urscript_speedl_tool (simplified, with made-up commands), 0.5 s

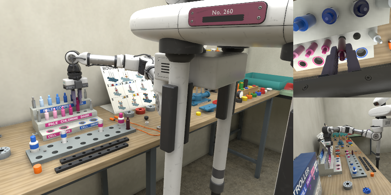R -354 323 1038, 0 100 0, 78 0 63, 17. Base. Camera 1292, 0 28 96, 100 0 0

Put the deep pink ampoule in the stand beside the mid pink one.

speedl(in_tool([0.000, 0.000, 0.052, 0.00, 0.00, 0.00]), a=5)
rq_move(225)
set_base([0.000, 0.000, 0.000])
